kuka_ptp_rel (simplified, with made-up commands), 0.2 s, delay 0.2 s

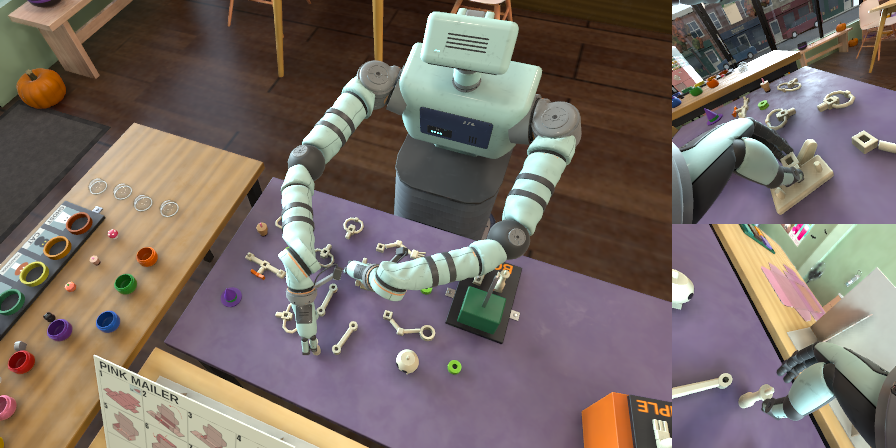R joints 95 36 -57 48 91 -69 26, 766 -131 96, 0 0 -100, 92 39 0, 34, tips 13 16 105, 18 62 105, 3 62 105. L joints 87 16 -55 55 128 -87 -7, 536 -105 25, -38 -3 -92, -6 100 -1, 21, tips 13 -23 106, 18 -57 107, 3 -56 107. Torso joints 127. Base. Camera 1064 135 1098, -49 -28 -82, -41 91 -7

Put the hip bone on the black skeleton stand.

R: GRIP(33.6)
L: PTP_REL {A1 1.53, A2 3.40, A3 0.33, A4 5.49, A5 -0.05, A6 0.97, A7 6.65}
L: GRIP(5.9)
